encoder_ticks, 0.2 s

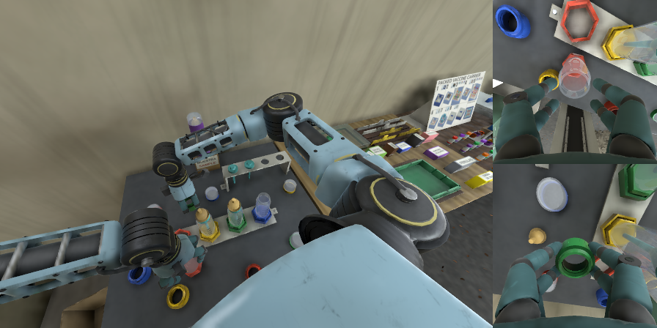R joints 87 28 -103 97 85 -76 -102, 456 -71 104, 1 1 -100, -99 13 -1, 35, tips 19 -25 130, 19 26 131, -19 26 131, -19 -25 131. L joints 96 21 -108 128 -96 75 19, 282 21 131, 0 0 -100, 5 -100 0, 49, tips 19 33 131, 19 -33 131, -19 -33 131, -19 32 131. Torso joints 711. Base. Camera 115 -49 628, 51 -41 -76, -63 -78 0
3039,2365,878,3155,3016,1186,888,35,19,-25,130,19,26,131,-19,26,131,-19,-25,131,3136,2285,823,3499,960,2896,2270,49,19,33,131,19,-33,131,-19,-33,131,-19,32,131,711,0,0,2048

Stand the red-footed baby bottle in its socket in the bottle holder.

3109,2421,927,3242,3080,1107,795,20,19,-7,125,19,0,121,-19,0,121,-19,0,122,3136,2285,823,3499,961,2896,2270,50,19,33,131,19,-33,131,-19,-33,131,-19,33,131,711,0,0,2048
